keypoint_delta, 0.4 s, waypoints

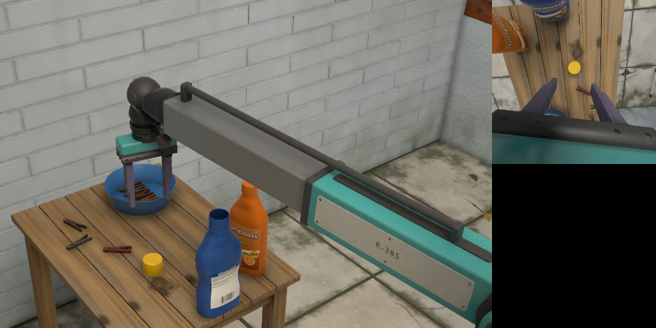R -200 949 1402, -1 100 2, -91 0 -42, 74. Camera 1887, 1 52 85, 100 -3 0

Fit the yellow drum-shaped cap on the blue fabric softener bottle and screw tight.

R502580501448500545544500452
